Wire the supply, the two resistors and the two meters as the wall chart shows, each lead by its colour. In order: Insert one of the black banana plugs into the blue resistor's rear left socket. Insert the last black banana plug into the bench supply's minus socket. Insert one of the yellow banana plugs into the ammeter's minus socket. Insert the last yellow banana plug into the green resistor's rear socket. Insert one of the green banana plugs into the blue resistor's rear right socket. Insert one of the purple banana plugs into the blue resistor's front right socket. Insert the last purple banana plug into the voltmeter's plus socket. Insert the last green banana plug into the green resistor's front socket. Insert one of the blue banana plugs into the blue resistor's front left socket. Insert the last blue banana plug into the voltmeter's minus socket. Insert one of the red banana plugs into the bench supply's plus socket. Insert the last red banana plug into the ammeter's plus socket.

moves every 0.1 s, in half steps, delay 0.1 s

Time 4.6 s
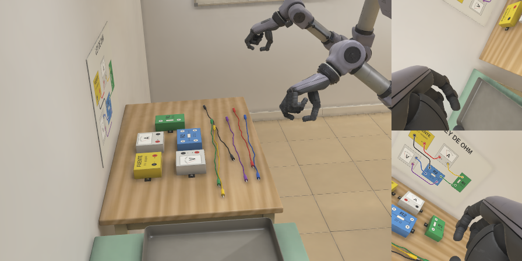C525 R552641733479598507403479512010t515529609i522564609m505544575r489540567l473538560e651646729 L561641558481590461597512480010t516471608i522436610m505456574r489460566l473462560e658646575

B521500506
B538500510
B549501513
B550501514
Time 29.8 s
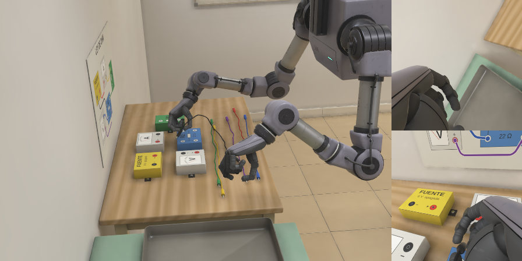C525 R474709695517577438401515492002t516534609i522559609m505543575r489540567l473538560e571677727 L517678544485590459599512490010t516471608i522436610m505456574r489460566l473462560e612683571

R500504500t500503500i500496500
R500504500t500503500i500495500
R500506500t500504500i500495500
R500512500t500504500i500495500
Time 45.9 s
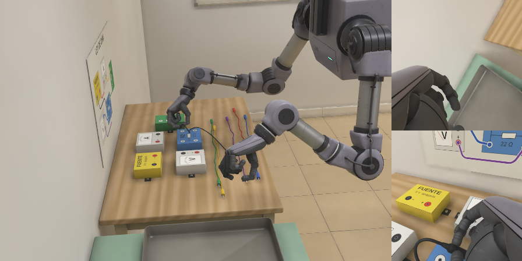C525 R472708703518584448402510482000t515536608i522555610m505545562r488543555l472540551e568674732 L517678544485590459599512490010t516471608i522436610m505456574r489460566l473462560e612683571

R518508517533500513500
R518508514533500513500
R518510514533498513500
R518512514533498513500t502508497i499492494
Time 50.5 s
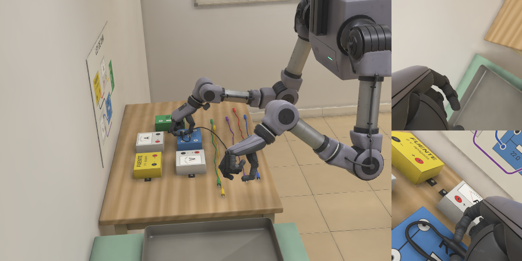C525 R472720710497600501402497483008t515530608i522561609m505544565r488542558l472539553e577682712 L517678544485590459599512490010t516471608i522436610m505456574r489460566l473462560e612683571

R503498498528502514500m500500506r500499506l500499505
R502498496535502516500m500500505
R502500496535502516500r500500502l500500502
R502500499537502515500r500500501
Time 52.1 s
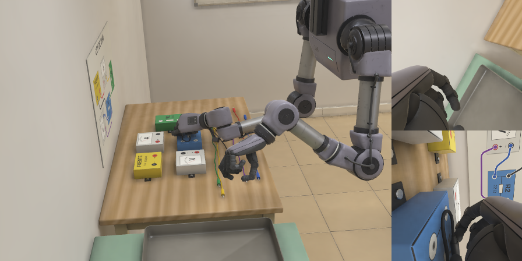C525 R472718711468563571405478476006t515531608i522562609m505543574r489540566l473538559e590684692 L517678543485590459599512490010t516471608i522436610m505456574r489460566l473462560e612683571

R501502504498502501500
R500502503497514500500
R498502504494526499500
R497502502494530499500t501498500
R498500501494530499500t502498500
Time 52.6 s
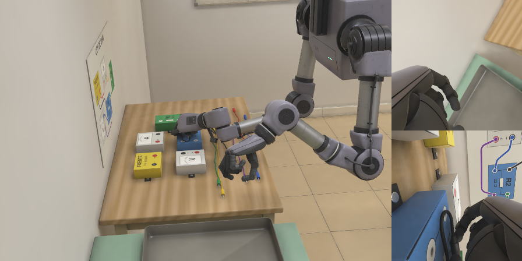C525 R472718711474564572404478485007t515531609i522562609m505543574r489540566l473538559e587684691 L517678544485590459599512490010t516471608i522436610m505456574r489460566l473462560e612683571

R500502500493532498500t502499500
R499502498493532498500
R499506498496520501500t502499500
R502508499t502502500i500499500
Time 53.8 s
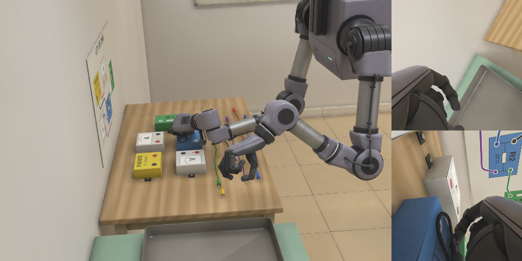C525 R472718711493568573403478511001t514535609i522558610m505543574r489540566l473538559e578681686 L517678544485590459599512490010t516471608i522436610m505456574r489460566l473462560e612683571

Rt502508496i499491496m500500497r500500497
Rt502508496i499491496m500500497r500500497l500500497
Rm500500497r500500497
Rm500500497r500500497l500500498
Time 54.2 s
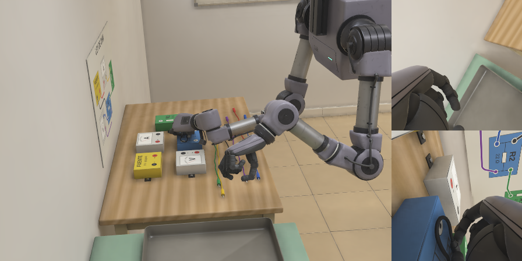C525 R472718711493568573403478511000t514536608i522556609m505543571r489540563l473538557e578681686 L517678544485590459599512490010t516471608i522436610m505456574r489460566l473462560e612683571

Rm500500497r500500497l500500498
Rm500500497r500501497l500500498
hold
Rm500500497r500501497l500501498
hold
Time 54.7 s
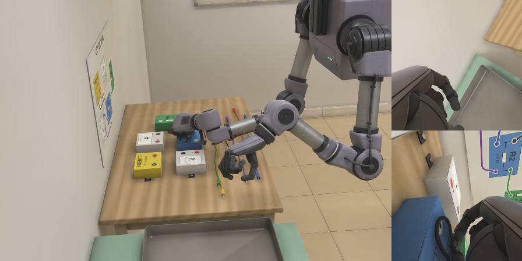C525 R472718711493568573403478511000t514536608i522556609m505543566r488541558l473538553e578681686 L517678544485590459599512490010t516471608i522436610m505456574r489460566l473462560e612683571

hold
Rm500501498r500501499l500501499
hold
hold
Rr500501500l500501499
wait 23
R506492501496500498500t503510496i499491496
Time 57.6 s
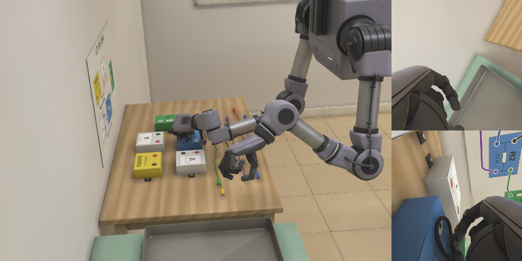C525 R472718711493568573403478511000t514536608i522556609m505544563r488543556l472540551e578681686 L517678544485590459599512490010t516471608i522436610m505456574r489460566l473462560e612683571

R506478501489500499500t504515492i499486492
R501468502477502500500t503514493i499487493
R498466504463502501500t503510495i500491495m500501500
R497466502454502503500t503511495i499490495
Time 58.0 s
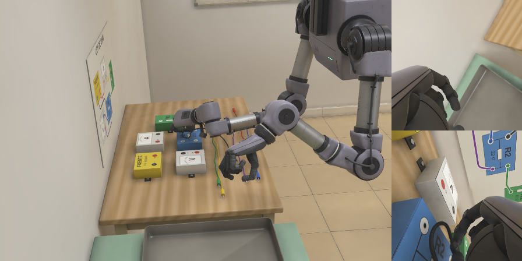C525 R473714711494577564403481514000t514536608i522556609m505544563r488543556l472540551e579681686 L517678543485590459599512490010t516471608i522436610m505456574r489460566l473462560e612683571

R497466502451502502500t503512494i499489494
R493466500449502499500t504514492i499488492
R488466497447502500500t504516491i499486491
R486470495447502500500i499486490
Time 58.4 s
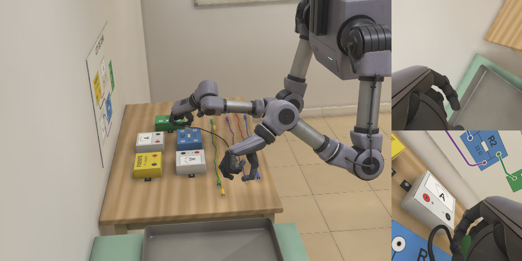C525 R472708710494595532403487521000t513535608i522556609m505545563r488543556l472540551e578682690 L517678544485590459599512490010t516471608i522436610m505456574r489460566l473462560e612683571

R488470494447502500500t504515492i499487492
R486470495450502501500t505516491i499486490
R488474494447502500500
R494484492447502500500t505515492i499487492
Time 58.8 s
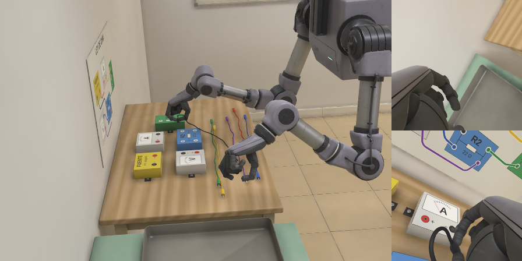C525 R469702707493600495404495527000t513536608i522556609m505545563r488543556l472540551e573681701 L517678543485590459599512490010t516471608i522436610m505456574r489460566l473462560e612683571

R503498490447502500500t505516491i499486490
R511514489446502502500
R518526491446502502500t505517491i499485490
R520530493450502501500
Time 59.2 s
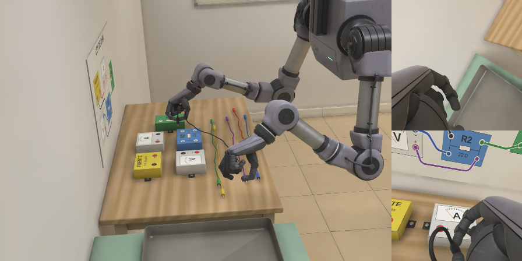C525 R470702704493590457404505528000t513536608i522556609m505545563r488543556l472540551e575681716 L517678543485590459599512490010t516471608i522436610m505456574r489460566l473462560e612683571

R518528494453502501500
R515526493463502501500
R513522497473502501500
R508514497t505516492i499486492
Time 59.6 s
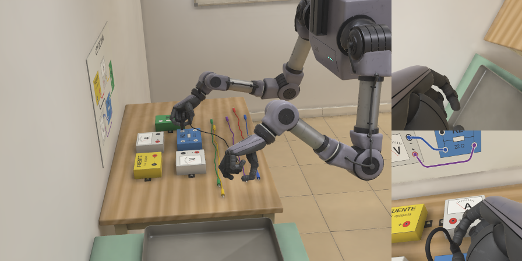C525 R473707701492574433404513526000t513536608i522556609m505545563r488543556l472540551e582680728 L517678544485590459599512490010t516471608i522436610m505456574r489460566l473462560e612683571

R503506500496500501500t504511495i499490495m500500499
Rt504508496i500492496
Rt504509496
R500500497
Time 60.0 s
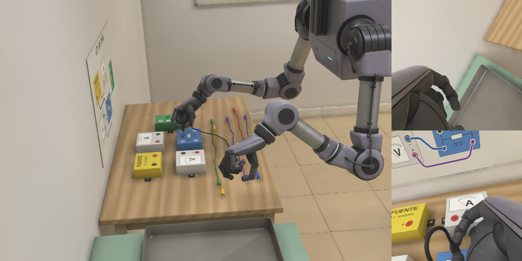C525 R474708701492571430404514525000t513536609i522556610m505545562r488543556l472540551e584679731 L517678544485590459599512490010t516471608i522436610m505456574r489460566l473462560e612683571

R498502481498502497500m500500501
R496504468497506492500
R497510470497506492500
R498514481499504496500
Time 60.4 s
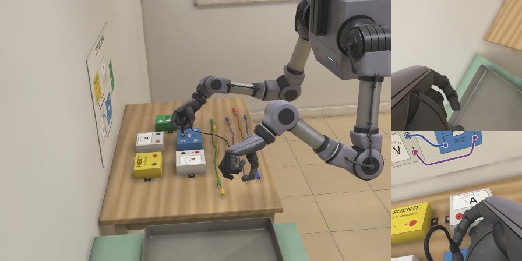C525 R474708697492570429405517527000t513536609i522556610m505545563r488543556l472540551e583680727 L517678543485590459599512490010t516471608i522436610m505456574r489460566l473462560e612683571

R500516493499504498500
R500516497
R500516500499502498500
R500514500
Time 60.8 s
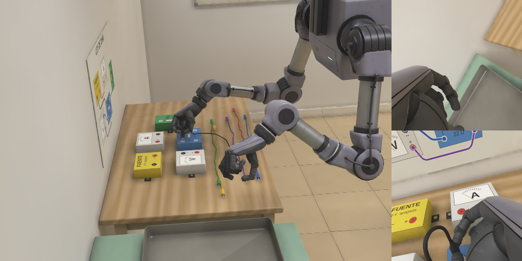C525 R474712695492569428406519529000t513536609i522556610m505545563r488543556l472540551e583681723 L517678543485590459599512490010t516471608i522436610m505456574r489460566l473462560e612683571

hold
Rt502511495i499490495
Rt502513494i499489494
Rt503514493i499487492
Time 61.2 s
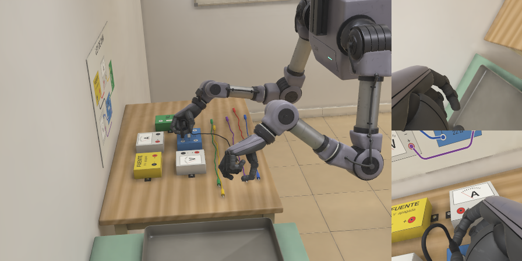C525 R473712695492569428406519530000t514535609i522556610m505545563r488543556l472540551e583681722 L517678544485590459599512490010t516471608i522436610m505456574r489460566l473462560e612683571

Rt503517491i499485490
R503500500t504518490i499484489
R503494500
R500494497
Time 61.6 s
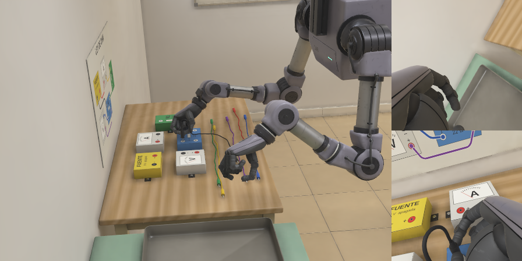C525 R473712695492569428407520530000t513536609i522556610m505545563r488543556l472540551e583681722 L517678544485590459599512490010t516471608i522436610m505456574r489460566l473462560e612683571

R498498497t504514493i499488492
R496502498t503509496i499492496m500500499
R497502502
R499502506
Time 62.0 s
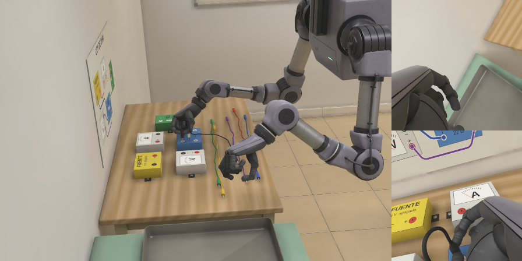C525 R473712695492569428407520530000t513536609i522556610m505545562r488543556l472540551e582682722 L517678543485590459599512490010t516471608i522436610m505456574r489460566l473462560e612683571

R505502506
R507502502
R506502495
R501502494
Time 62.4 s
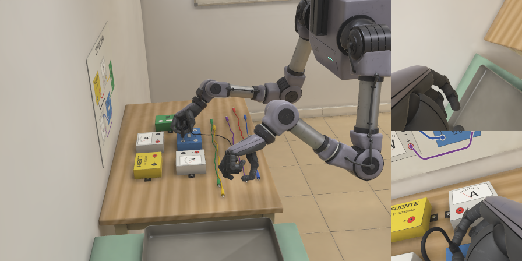C525 R474712696492569428407519530000t513536609i522556610m505545562r488543556l472540551e583681723 L517678544485590459599512490010t516471608i522436610m505456574r489460566l473462560e612683571

R498504494
R497506500t503510496i499491495m500500501
R500508503t503512495i499489494
Rt503513493i499488492
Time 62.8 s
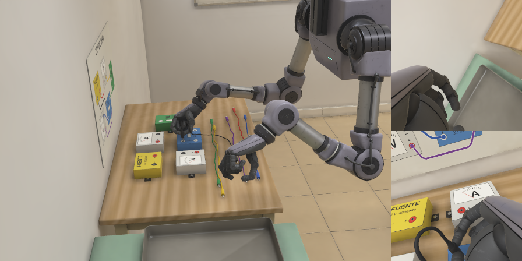C525 R473712695492569428406519530000t514536609i522555610m505545562r488543556l472540551e583682722 L517678543485590459599512490010t516471608i522436610m505456574r489460566l473462560e612683571

Rt504515492i499487491
Rt504517491i499486490
Rt505518490i499484489
Rt504518490
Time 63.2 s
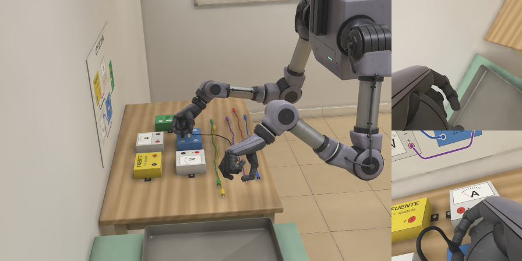C525 R473712695492569428406519530000t514536609i522555610m505545563r488543556l472540551e583681722 L517678543485590459599512490010t516471608i522436610m505456574r489460566l473462560e612683571

hold
hold
R500492500
R500484500
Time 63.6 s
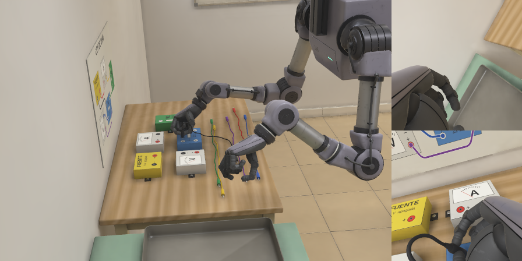C525 R473713695492569428407520530000t513537608i522555610m505545563r488543556l472540551e583682722 L517678543485590459599512490010t516471608i522436610m505456574r489460566l473462560e612683571

R500484500t505514493i499486491
Rt504510496i499490494m500500499
Rt504507497i499492495
hold
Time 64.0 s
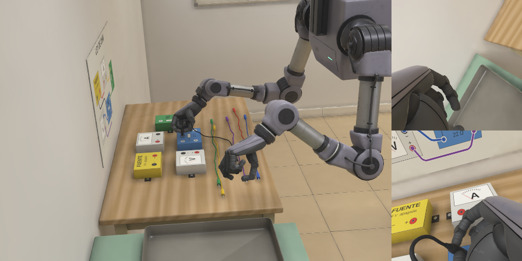C525 R474711695492569428407520530000t512537608i522555610m505545562r488543556l472540551e583681723 L517678544485590459599512490010t516471608i522436610m505456574r489460566l473462560e612683571

Rt504508497
hold
hold
R499502496491506502500
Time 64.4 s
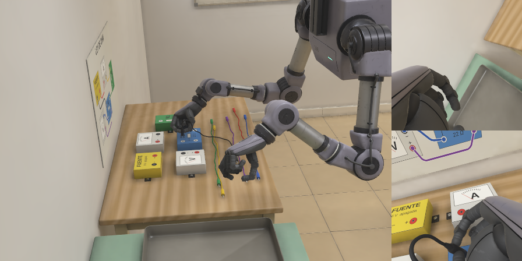C525 R474711695492569428407520530000t513537608i522555610m505545562r488543556l472540551e583681723 L517678543485590459599512490010t516471608i522436610m505456574r489460566l473462560e612683571

R500504493481512502500
R503506490477514500500
R501504492479514499500
R500502493486510501500
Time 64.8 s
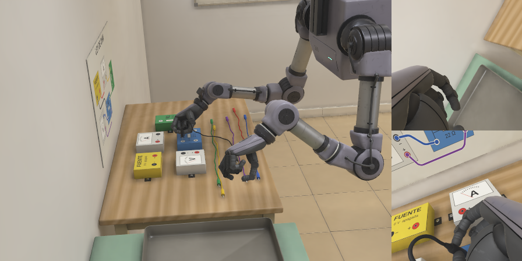C525 R473711693486560421409523534000t513537608i522555610m505545562r488543556l472540551e585682723 L517678544485590459599512490010t516471608i522436610m505456574r489460566l473462560e612683571

hold
hold
hold
R502502499
R503506500
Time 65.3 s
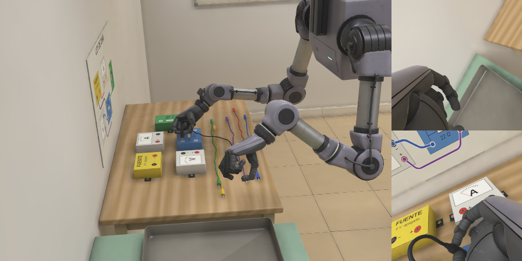C525 R473711693483556419410524536000t513537608i522555610m505545562r488543556l472540551e586682723 L517678544485590459599512490010t516471608i522436610m505456574r489460566l473462560e612683571

R501508502
R501510502
R500506503
R500504507
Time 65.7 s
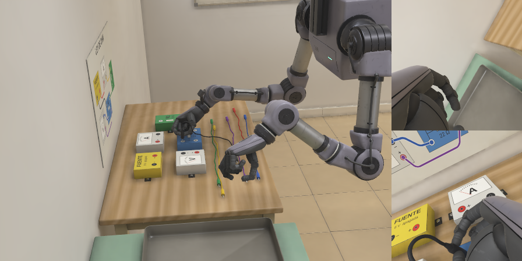C525 R473713693483556419410524536000t513537608i522555610m505545562r488543556l472540551e587682722 L517678544485590459599512490010t516471608i522436610m505456574r489460566l473462560e612683571

R501500512
R501500512
R500502507
hold
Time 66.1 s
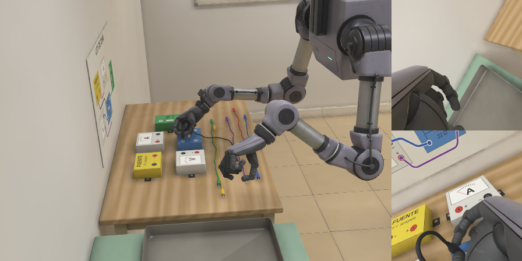C525 R474713694483556419410524536000t513537609i522556610m505545562r488543556l472540551e587682724 L517678543485590459599512490010t516471608i522436610m505456574r489460566l473462560e612683571

R501502502
hold
hold
hold
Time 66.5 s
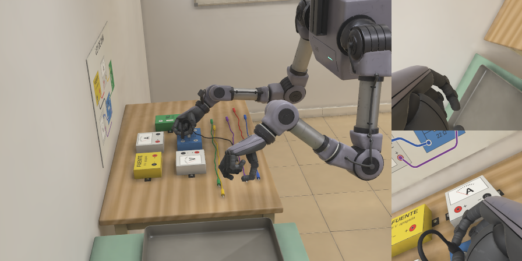C525 R474713695483556419410524536000t513536609i522556610m505545562r488543556l472540551e587682724 L517678543485590459599512490010t516471608i522436610m505456574r489460566l473462560e612683571

hold
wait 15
R500502500512492499500t504510495i499490494m500500501
R500502500524482499500t505515492i499485490
R499502498530478500500t505517491i499484489
